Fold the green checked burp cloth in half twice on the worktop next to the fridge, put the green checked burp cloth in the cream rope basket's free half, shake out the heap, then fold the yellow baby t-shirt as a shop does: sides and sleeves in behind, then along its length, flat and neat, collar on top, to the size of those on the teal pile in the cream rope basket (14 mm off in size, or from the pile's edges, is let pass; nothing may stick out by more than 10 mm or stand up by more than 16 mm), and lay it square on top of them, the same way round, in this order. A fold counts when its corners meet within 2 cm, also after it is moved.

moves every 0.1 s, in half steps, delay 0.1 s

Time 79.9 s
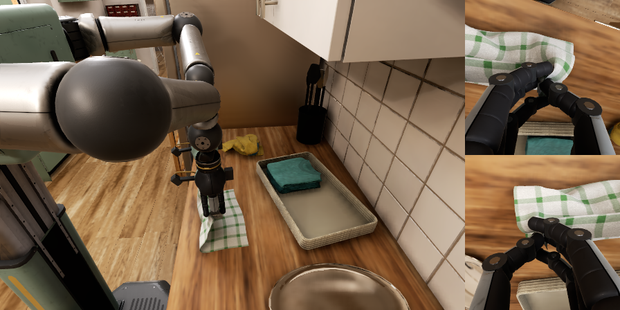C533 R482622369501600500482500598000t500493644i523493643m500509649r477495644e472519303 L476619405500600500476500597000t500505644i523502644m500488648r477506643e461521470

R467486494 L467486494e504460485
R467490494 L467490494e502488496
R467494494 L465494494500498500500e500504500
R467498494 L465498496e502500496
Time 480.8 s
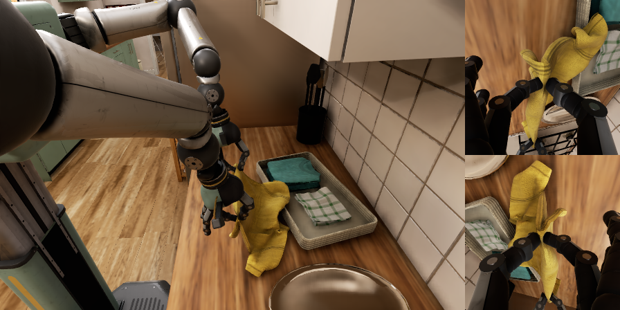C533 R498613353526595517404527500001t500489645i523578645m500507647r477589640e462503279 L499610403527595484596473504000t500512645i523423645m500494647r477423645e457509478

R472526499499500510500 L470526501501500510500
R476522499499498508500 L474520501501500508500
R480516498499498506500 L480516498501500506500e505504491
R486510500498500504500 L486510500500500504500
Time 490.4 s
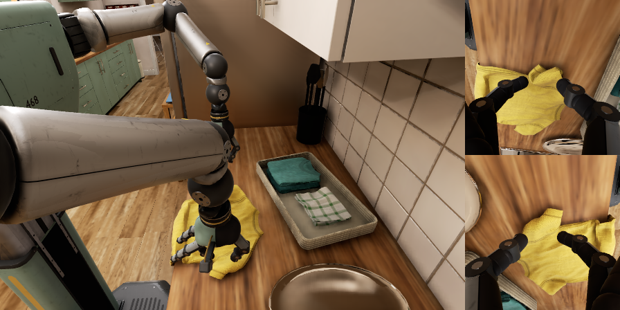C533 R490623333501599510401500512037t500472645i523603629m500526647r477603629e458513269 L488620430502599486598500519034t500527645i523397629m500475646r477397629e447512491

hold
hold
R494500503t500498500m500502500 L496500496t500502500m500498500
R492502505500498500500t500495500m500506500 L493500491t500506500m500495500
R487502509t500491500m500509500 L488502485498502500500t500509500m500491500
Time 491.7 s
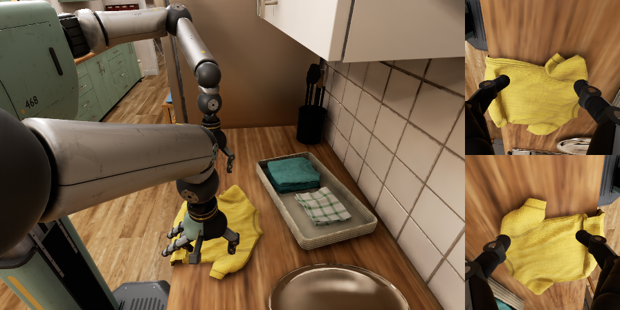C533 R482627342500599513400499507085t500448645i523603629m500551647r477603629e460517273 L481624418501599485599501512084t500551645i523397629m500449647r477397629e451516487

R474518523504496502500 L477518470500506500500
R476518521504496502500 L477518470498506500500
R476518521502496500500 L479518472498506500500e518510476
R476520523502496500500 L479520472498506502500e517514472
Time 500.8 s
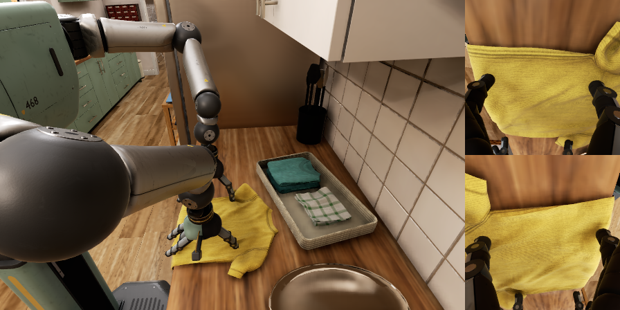C533 R478642355499599515400499498127t500424645i523600632m500574646r477603629e466528284 L478640403500599484600500502119t500569645i523397629m500433647r477397629e459528473

R500496498t500504500i500503498m500496500 L500496502t500497500m500503500
R502494498t500507500m500493500 L502494504502500500500t500494500m500506500
R506492495t500510500m500490500 L505492506t500491500m500509500
R509488493500502500500t500511500m500490500 L507488505502498500500t500490500m500510500
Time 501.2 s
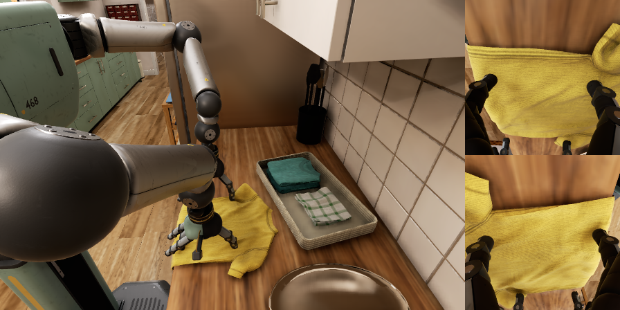C533 R478641354499599515400499498122t500429645i523602630m500569647r477603629e465527283 L479640403500599484600500502111t500565646i523397629m500437647r477397629e459527473

R513484491t500510500m500489500 L511484509502496500500t500492500m500511500
R515482490498504498500t500508500m500489500 L513482511502496500500t500494499m500511500
R515482488t500506500m500489500 L515482512502496500500t500495499m500511500
R515482488498502500500t500506500m500489500 L516482514502496500500t500494499m500511500
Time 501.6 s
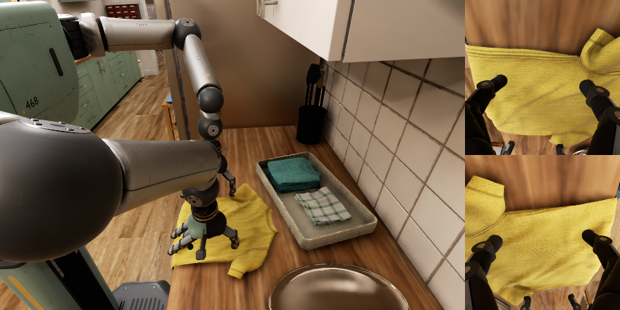C533 R481638352500599514400500500098t500440645i523602629m500556647r477603629e465525282 L482637405500599486600500505089t500556645i523397629m500450647r477397629e459525473

R517482488498504500500t500506499m500488500 L516482514502496500500t500493500m500512500
R517482488t500507499m500488500 L515484512502496500500t500492500m500512500
R515486488500504500500t500508499m500488500 L513484513502496500500t500491500m500512500
R513488487498504498500t500509500m500488500 L512486515502496500500t500491500m500512500
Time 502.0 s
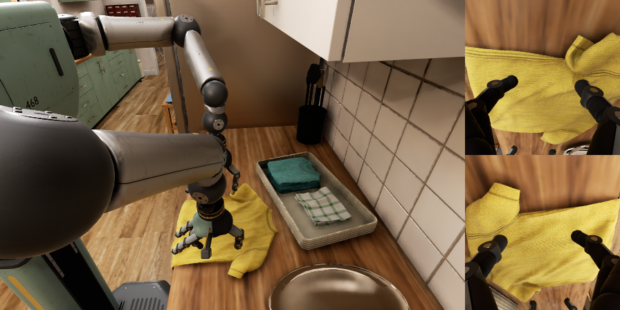C533 R485635350500599514400500502078t500447645i523602629m500542647r477603629e465523281 L486633408501599487600500508069t500549645i523397629m500463647r477397629e459523475

R513490487t500509500m500488500 L514488515502496500500t500491500m500512500
R513490489498504500500t500509500m500488500 L514492515502496500500t500491500m500505500
R513492487498506500500t500509500m500489500 L514492515502494500500t500490500m500505500
R513494487498508500500t500509500m500495500 L512492515502492500500t500489500m500503500
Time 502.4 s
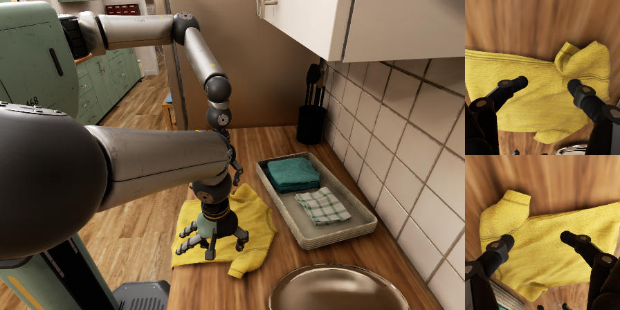C533 R489633347501599512400500505055t500456645i523602629m500528647r477603629e464521280 L489631411501599488599500511048t500540645i523397629m500474647r477397629e458521475

R513494487498508500500t500510500m500496500 L512492515502492502500t500488500
R511494489498508500500t500511500 L512494515504492502500
R511496487498510500500t500512500 L514494515504492500500t500497499i500501501m500507498r500501501
R511496487498510500500t500502500m500498500 L512494515502492500500t500498500i500499500m500501500r500499500
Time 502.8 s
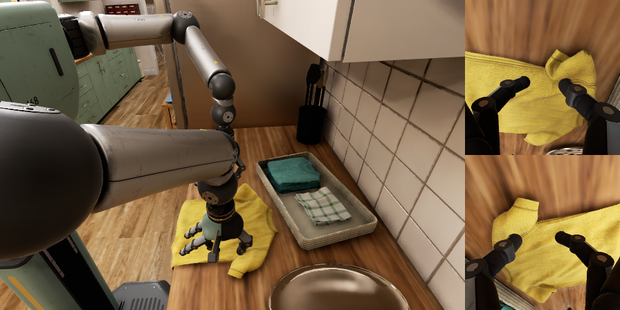C533 R492632344501599511401500512039t500467645i523602629m500523647r477603629e464520279 L492630415501600491599501517034t500529645i523397629m500477647r477397629e458520476

R511496487498508500500t500503499i500498502m500492498r500498502 L512494517502492500500t500496500
R511496487496508500500t500502500i500501500m500499500r500501500e505492510 L510494517502492500500t500496499i500501501m500503499r500501501
R509496487496508500500t500505500m500501500 L510496515502492502500t500491498i500504503m500511496r500504503
R507496489498508500500 L508498515502494502500t500498500i500500499m500498500r500500499
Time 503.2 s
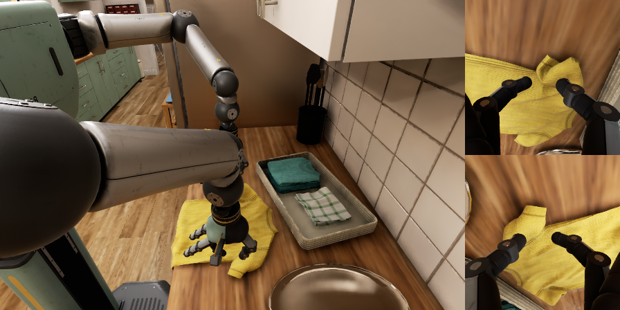C533 R495631341501600509402500518031t500471645i523603629m500519646r477603629e464519279 L495629418501600492597501523027t500526645i523398630m500480646r477398630e458520477

R505498489498508500500t500501500m500501500 L507498511502494500500i500498498r500498498
R503498492498506500500t500504499i500499501m500493498r500499501 L505496510i500498498r500498498
R501498494t500501500i500501499m500501500r500501499 L503498506502498500500
R500498496500502500500t500502500i500501499m500498500r500500499 L500498504502498500500i500497498r500497498
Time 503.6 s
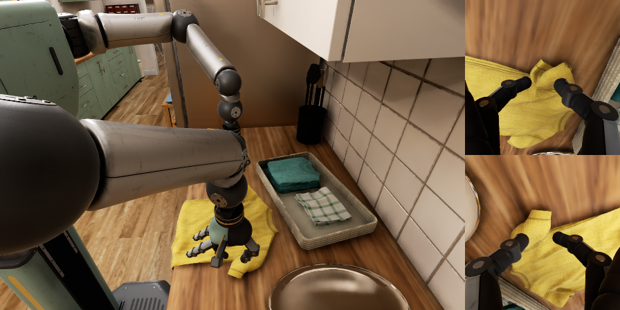C533 R496631339501600507403500523027t500474645i523602630m500519646r477602630e464519279 L497629421501600493596501527028t500524645i523402633m500478646r477402633e458519477

Rm500504501r500501499 Li500497498r500497498
Rr500502498 Li500496496r500496496
R498500500 Li500497497r500497497
Li500496497r500496497
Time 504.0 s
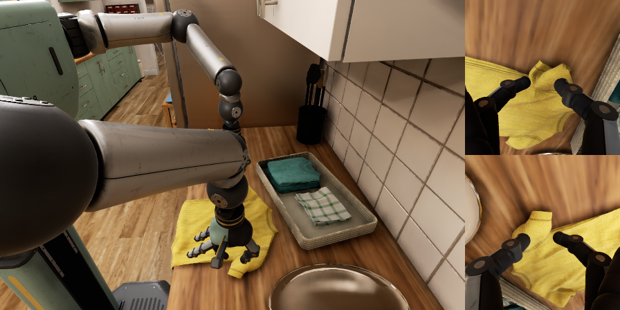C533 R496631338501600507403500524029t500475645i523601630m500521646r477600631e464519279 L497629421501600494596501527029t500524645i523401632m500477646r477401632e458519477

Li500496496r500496496
hold
R498498500500498500500r500502498 L498500500500498500500i500499499r500499499
R498498500500494500500t500503499i500501499m500495498r500501499 L498500500498494500500
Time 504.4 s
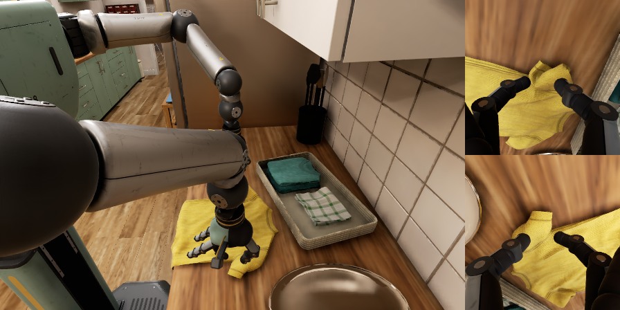C533 R496631339501600507403500524029t500476645i523601630m500522646r477601631e464519279 L497629421501600494596501527029t500524645i523398629m500477646r477398629e458519477

R498498502500490500500t500501500m500499500r500502498 L500498498498490500500
R496498504500486500500t500502500m500497500 L500498496498484502500
R496498504498480498500t500506499i500499500m500492498r500500499 L501498494498476502500
R496500504498474498500t500500501i500502498m500501501r500503497 L501500494496470502500
